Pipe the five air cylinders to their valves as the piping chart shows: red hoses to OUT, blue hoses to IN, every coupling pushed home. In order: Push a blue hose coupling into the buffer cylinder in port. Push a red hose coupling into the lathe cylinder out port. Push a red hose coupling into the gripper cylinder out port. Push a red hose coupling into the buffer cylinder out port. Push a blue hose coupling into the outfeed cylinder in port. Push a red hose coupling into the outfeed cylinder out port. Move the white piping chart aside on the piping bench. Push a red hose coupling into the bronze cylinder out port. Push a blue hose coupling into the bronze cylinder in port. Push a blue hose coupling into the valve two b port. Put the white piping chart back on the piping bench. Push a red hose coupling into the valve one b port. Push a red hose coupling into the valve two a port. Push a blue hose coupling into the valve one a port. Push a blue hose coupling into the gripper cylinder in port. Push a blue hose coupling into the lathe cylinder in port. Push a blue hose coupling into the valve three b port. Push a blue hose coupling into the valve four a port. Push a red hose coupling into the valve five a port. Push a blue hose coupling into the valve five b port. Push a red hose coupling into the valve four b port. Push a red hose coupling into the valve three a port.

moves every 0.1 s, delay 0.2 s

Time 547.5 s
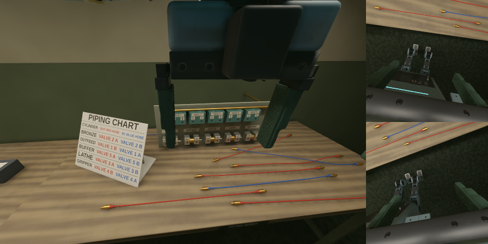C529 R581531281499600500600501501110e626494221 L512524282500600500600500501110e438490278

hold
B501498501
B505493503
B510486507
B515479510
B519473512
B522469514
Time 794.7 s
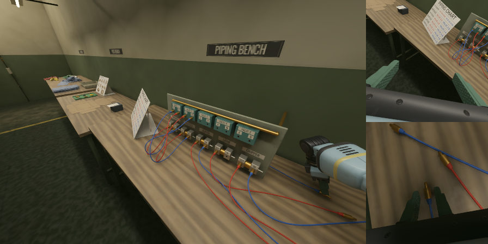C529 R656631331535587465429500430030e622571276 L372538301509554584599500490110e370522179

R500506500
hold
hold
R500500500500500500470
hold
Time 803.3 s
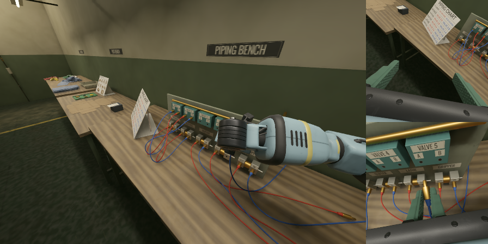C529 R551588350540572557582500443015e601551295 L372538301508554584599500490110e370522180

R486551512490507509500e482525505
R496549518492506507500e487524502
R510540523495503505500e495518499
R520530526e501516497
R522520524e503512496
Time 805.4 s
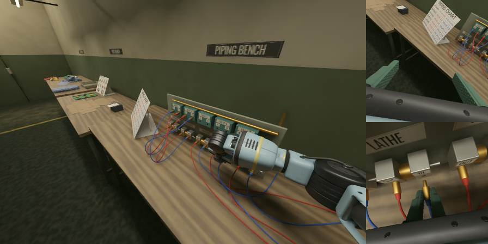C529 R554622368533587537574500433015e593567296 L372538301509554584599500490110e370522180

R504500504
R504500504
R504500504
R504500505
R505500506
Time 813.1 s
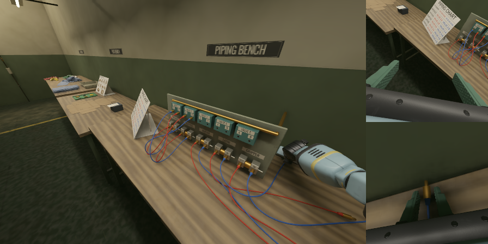C529 R652635380547575546570500428030e616570282 L372538301509554584599500490110e370522180

R501500500500500500470
hold
R500500500
hold
hold
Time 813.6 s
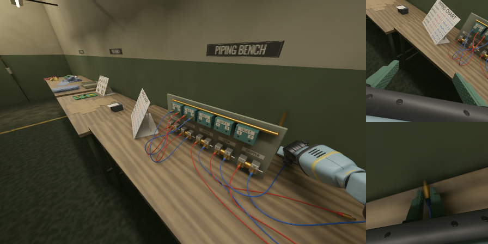C529 R652635380547575546570500428015e616570282 L372538301509554584599500490110e370522180

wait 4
R501499500
hold
hold
hold
R496492495
R490483488
R486480479500497500500
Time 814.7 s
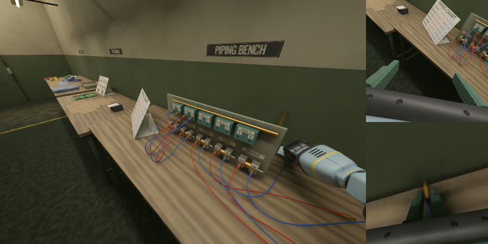C529 R652633379547575546570500428015e618569280 L372538301509554583599500490110e370522179

R484482472499495500500e532483469
R483483466499494500500e531483465
R480484460500493500500e530485460
R478484457500493500500
R475486457499493500500
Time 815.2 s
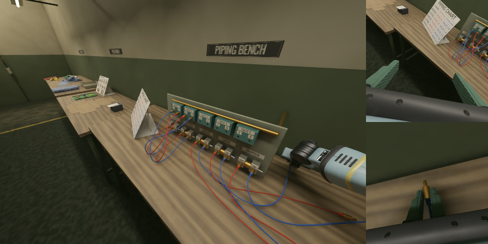C529 R643623363543575550576500435015e634561263 L372538301509554584599500490110e370522179

R473486458499494500500
R470488459499495500500
R468490460499496501500
R467490461499496501500
R465491462500497500500
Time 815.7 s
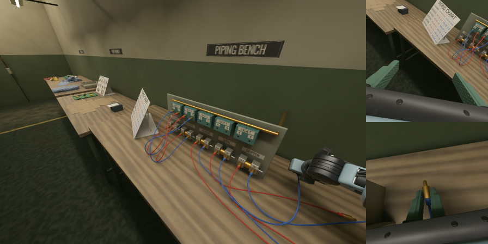C529 R628616340538575554582499443015e643556244 L372538301509554584599500490110e370522180

R464491462500497500500
R465492464
R467493466499498500500
R471494471499498500500
R478495477
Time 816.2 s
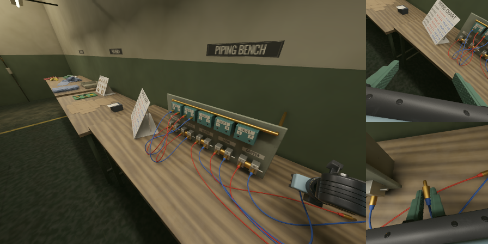C529 R609611320535575556585500447015e645555237 L372538301509554584599500490110e370522180

R485497485500499500500
R493499494
hold
hold
hold
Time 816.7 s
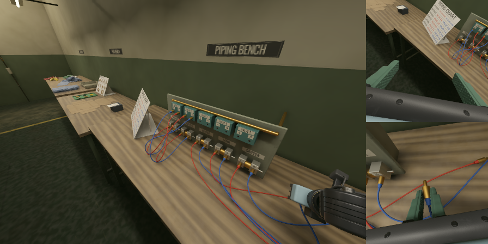C529 R603609313534575556586500449015e645555237 L372538301509554584599500490110e370522180

hold
B504504493
B512511481
B521519467
B529525456
B533528450
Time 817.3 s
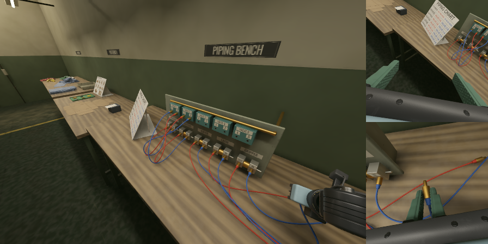C529 R602609314534575557586500449015e643555237 L372537301508554584599500490110e367522184

B533529449
B530526453
B525521461
B517515473
B508507487
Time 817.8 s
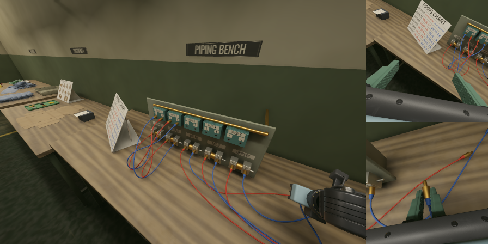C529 R603609313534575556586499449015e645555236 L372538301509554583599500490110e369522182

hold
R502500497
hold
hold
hold
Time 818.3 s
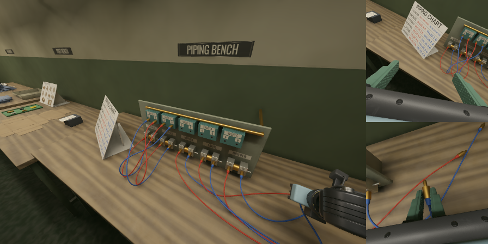C529 R603609313534575557586500449015e645555237 L372538301508554584599500490110e369522180

hold
hold
R490497503
R478494508
R466490514
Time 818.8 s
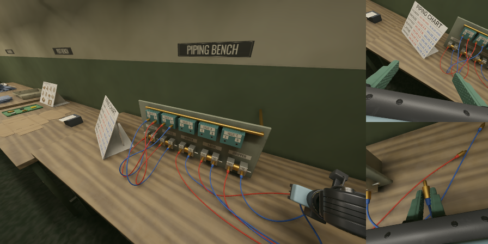C529 R602609313534575556586499449015e645555239 L372538301509554584599500490110e370522180

R457487517500499500500
R453486517
R453486517e470504554
R453487518e466501552
R453486518500499500500e463500547
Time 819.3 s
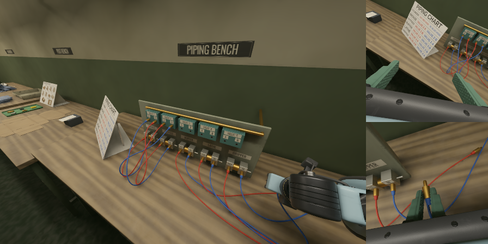C529 R581603321534575557586500450015e633560265 L372538301508554584599500490110e370522180

R452486517e461498543
R452486517500499501500e460486540
R453487518e459473536
R453486518500499501500e457465531
R452485517e455461526
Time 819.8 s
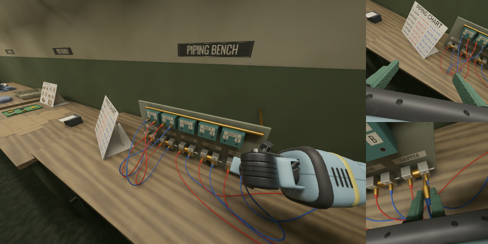C529 R555595331533575557587500451015e611554288 L372538301508554583599500490110e370522180

R452486517e454463521
R453486517500499500500e454474517
R454486517500498500500e457486513
R453486517e456493511
R453485518500499501500e455494508
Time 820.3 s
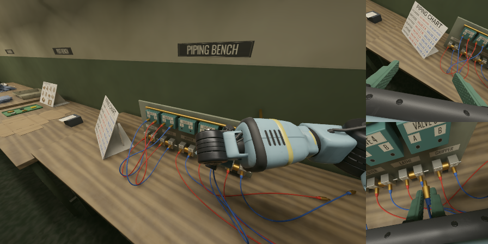C529 R529588340532575557587499452015e586538300 L372538301508554583599500490110e370522179

R453487517e454496506
R454487519e454496503
R459492525500498500500e456500501
R468495532e461502499
R489505536e480505499
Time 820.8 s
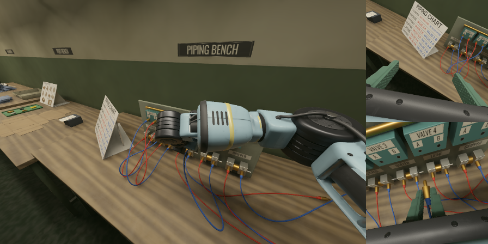C529 R504580350531576557588500453015e560536302 L372538301508554583599500490110e370522179

R507512537
R514513531
R513510522
R508506512
hold
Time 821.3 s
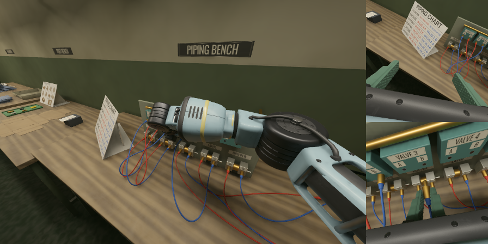C529 R501584368530576558589500454015e554540302 L372538301508554584599500490110e370522179

hold
hold
hold
hold
hold
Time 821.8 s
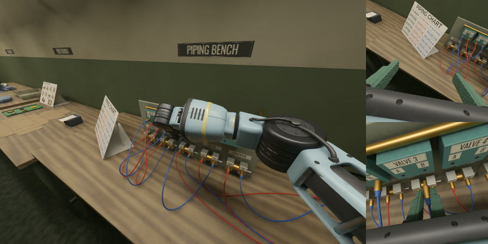C529 R503585370530576558589500454015e555540302 L372538301509554584599500490110e370522180

hold
hold
hold
R501500501
R503499503
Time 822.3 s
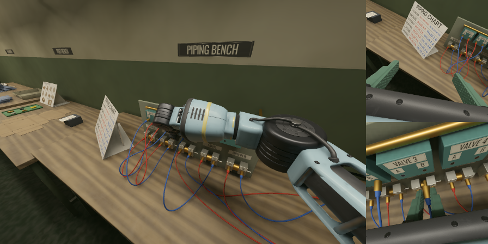C529 R503585370530576558589500454015e555540302 L372538301509554584599500490110e370522180

R504499504
R504499504
R504499504
R504499504
R503499504
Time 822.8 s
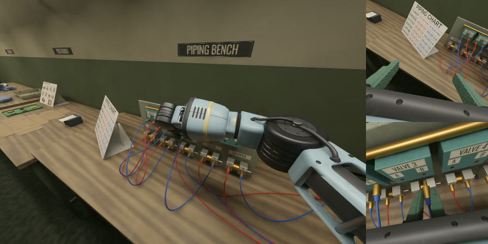C529 R505584372530576558589500454015e556540303 L372538301509554584599500490110e370522180

R503500504
R503500505
R503500505
R502500505
R502500505
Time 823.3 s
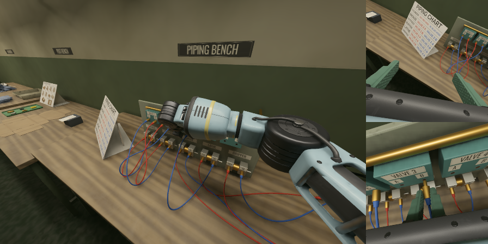C529 R507584374530576558589500454015e556541303 L372538301509554584599500490110e370522180

R503500504
R503500506
R504500507
R505501508
R504501508
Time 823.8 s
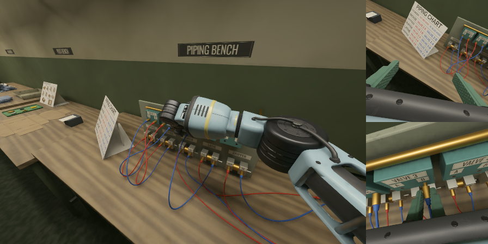C529 R507584376530576557589500454015e556541303 L372538301509554584599500490110e370522180

R505501509
R506501511
R507501512
R508501513
hold
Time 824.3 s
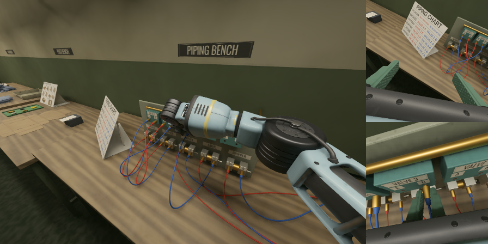C529 R508584378530577557589499454015e556542303 L372538301509554584599500490110e370522180

R505500508
hold
hold
hold
R503500504
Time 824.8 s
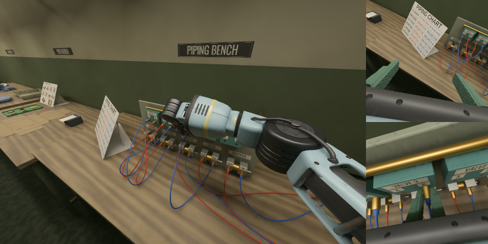C529 R508584378530577557589499454015e556542303 L372538301509554584599500490110e370522180

R501500501502501500519
hold
R500501499
hold
hold
hold
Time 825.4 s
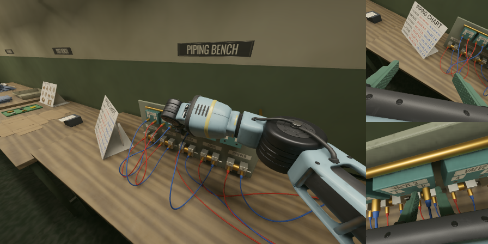C529 R508584377530576558588500453034e556542303 L372538301509554584599500490110e370522179

R499499499
R496491494e500491499
R494482486
R500476474500501500500
R508476464499503500500
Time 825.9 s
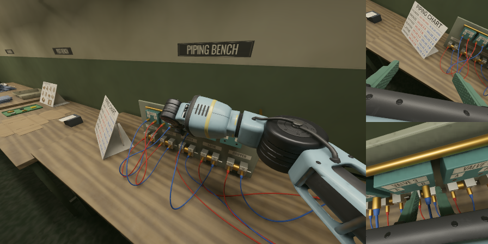C529 R507581375530576558588500453034e556538302 L372538301509554583599500490110e370522179

R521484461499504500500
R532493461499505501500e539490497
R537498461499506501500e540491495
R537499460498507501500e539482490
R537500461498507501500e534473486
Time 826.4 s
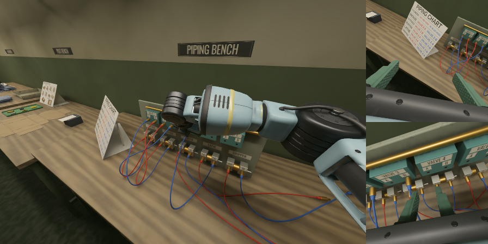C529 R517573356533576556586501448034e575532301 L372538301509554584599500490110e370522179

R537499461498506500500e534469482
R537500460498506500500e533474481
R538500460498507501500e532478480
R538500461498507501500e533484479 Le501498499
R538501461498507501500e531485477
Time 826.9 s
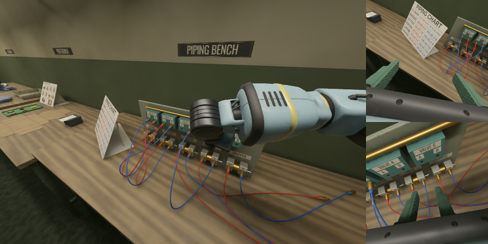C529 R537573335538578550579501439034e593518292 L372538301509554584599500490110e370522180

R539502462498507500500e532486475
R539500464499506501500e535492473
R542503467499507501500
R546506472498507501500
R549507479498507501500
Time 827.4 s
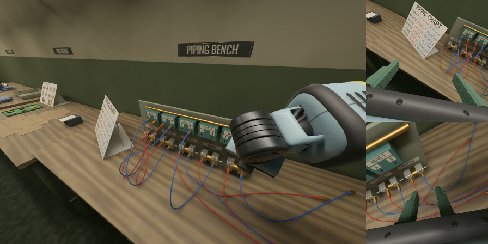C529 R558574314541579544572502430034e612514278 L372538301509554584599500490110e370522180

R550510485499508501500
R551512491499508500500e538523463
R550514497499507500500e535524461
R549515503499506501500
R549516508499506501500
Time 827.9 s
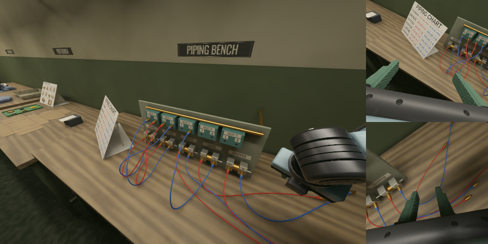C529 R585579306545581537562501421034e634526258 L372538301509554584599500490110e370522180

R549517511499506501500
R549517513500506500500
R548517513500506500500
R548517513499506501500
R548516513500506501500
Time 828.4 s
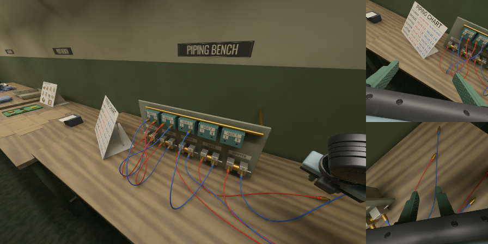C529 R612588311547583530552501415034e644541242 L372538301509554584599500490110e370522179

R548516513500505501500
R548517513500505501500
R547517513500506500500
R547516513500506500500
R548516514500505501500
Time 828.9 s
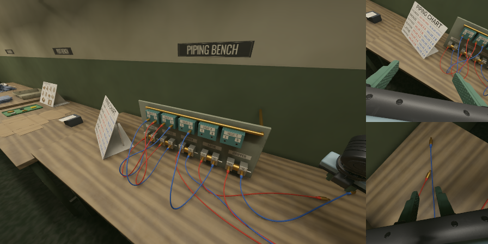C529 R638597318548584524543501410034e646546235 L372538301509554584599500490110e370522180

R548516514500505501500
R547517514500506501500
R546517514501506501500
R546517514501505501500
R546517514500505501500e493496525
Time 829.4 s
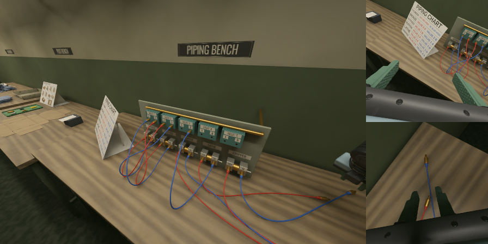C529 R664607325549585517532501405034e645547240 L372538301509554584599500490110e370522180

R545519514500505501500
R537523513501505501500
R525530509
R513529506501501500500
R503523504
